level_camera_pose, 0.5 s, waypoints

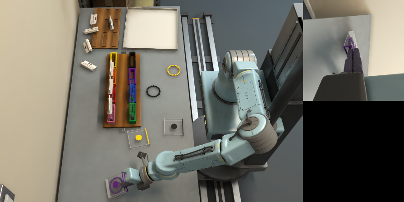R -95 1225 400, -81 56 -17, -55 -83 -11, 1. Base. Camera 1281, 0 85 53, 100 0 0
R476806350419556483445417489001 B500500500

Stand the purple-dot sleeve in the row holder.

R474801350420557483444418489000
